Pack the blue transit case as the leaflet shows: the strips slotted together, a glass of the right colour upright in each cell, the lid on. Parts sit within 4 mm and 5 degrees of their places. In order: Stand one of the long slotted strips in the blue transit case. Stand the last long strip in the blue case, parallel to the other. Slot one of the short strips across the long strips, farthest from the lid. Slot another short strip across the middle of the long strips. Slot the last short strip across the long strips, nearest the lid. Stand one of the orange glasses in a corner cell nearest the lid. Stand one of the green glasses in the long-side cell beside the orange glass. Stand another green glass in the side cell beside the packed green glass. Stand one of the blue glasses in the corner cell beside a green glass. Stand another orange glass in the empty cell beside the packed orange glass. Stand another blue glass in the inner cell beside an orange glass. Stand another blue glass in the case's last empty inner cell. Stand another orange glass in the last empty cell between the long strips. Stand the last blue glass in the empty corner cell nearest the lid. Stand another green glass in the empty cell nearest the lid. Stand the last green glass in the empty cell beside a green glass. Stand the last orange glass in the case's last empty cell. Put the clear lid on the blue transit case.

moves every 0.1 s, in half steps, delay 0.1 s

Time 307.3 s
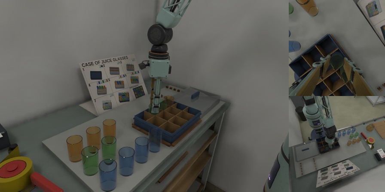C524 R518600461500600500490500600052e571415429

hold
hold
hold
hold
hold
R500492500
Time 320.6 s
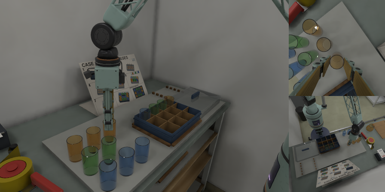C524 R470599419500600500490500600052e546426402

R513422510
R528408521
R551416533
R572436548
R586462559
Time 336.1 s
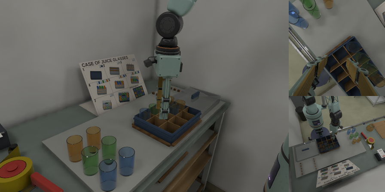C524 R523588428501600502491498600077e579403405

R445502406
R446502403
R444502404
R444502404
R445502406
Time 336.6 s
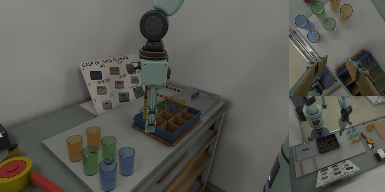C524 R508588403501600502491498600077e571405391

R448502407
R450504413
R457506425
R468508444
R478512464
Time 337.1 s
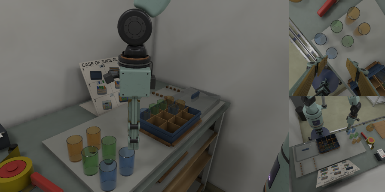C524 R495589381501600502491498600077e564409378

R489516479
R496512491
R497506499
hold
hold
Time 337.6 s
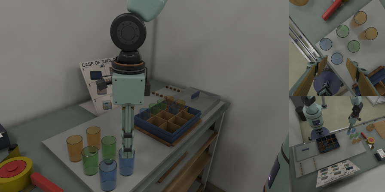C524 R492591375500600501490499600077e561411375

R502500499
hold
hold
R500506500
R498516501
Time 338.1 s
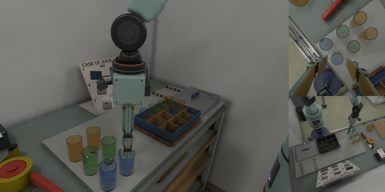C524 R492591375500600500490500600077e561411376

R498530501
R500538500
R500536500
R500526500
R500514500
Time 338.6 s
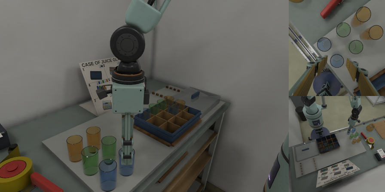C524 R492599375500600500490500600077e556415376

R500508500
hold
hold
hold
R500500500500500500466
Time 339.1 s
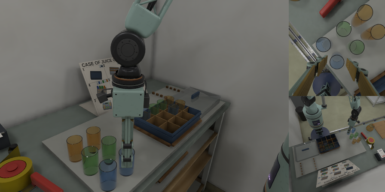C524 R492601375500600500490500600077e555416376

hold
hold
hold
hold
hold
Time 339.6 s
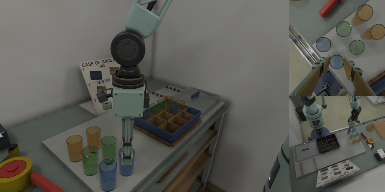C524 R492601375500600500490500600052e555416376

R500494500
R500486500
R501466502
R501446502
R507426512
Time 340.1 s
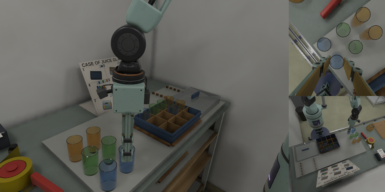C524 R492596376500600500490500600052e557414376

R515414526
R526416547
R537430567
R545458585
R549480595
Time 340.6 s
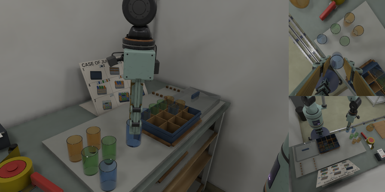C524 R498576387499600499490500600052e574403381

R552494597
R553498599
R555500599
R553500599
R552502597
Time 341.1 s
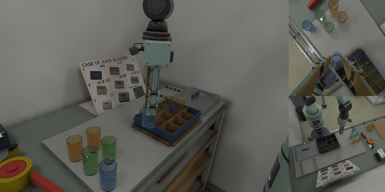C524 R512575412499600498490502600052e584398394

R553502599
R553502599
R555500599
R549502590
R542504578
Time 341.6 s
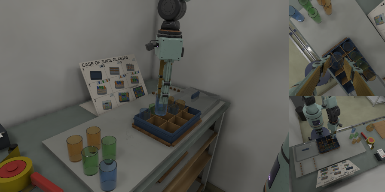C524 R525575438499600498490502600052e591397407

R532508560
R524510542
R513510525
R505510511
R502506504
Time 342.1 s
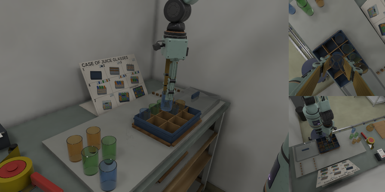C524 R532577450500600499490501600052e593397414

hold
R500500500
hold
hold
R500508500
R500518500
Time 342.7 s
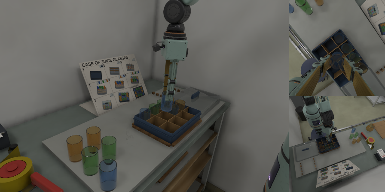C524 R532577450500600500490500600052e592398414

R500536500
R500550500
R500562500
R502564499
R500558500
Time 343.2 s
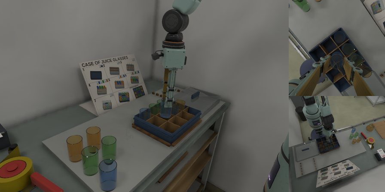C524 R532588450501600500490500600052e585403419

R500548500
R500532500
R500518500
R502508499
R502506499
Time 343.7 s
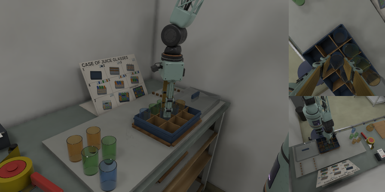C524 R532599450500600500490500600052e577409423

R500504500
hold
hold
R500502500500500500524
hold
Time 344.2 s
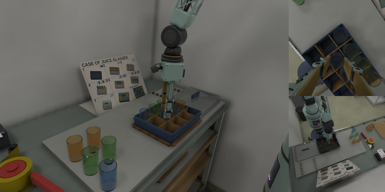C524 R532600450500600500490500600052e576409424

hold
hold
hold
hold
R500494500
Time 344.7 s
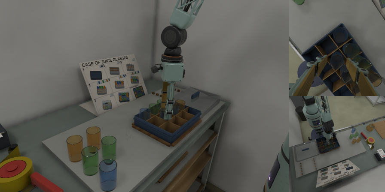C524 R532600450500600500490500600077e576409424

R500486500
R497470497
R493454494
R476448484
R447460468
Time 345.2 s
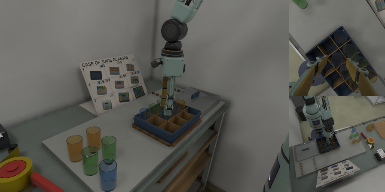C524 R531593449500600500490500600077e580406421

R420478454
R409492445
R409498443
R409502443
R409502443
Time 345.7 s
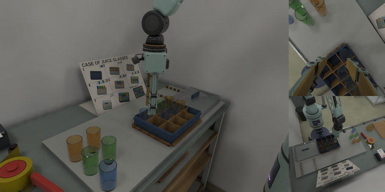C524 R510588436501600501490499600077e574407411

R408500446
R409500445
R407502444
R409502443
R409502443
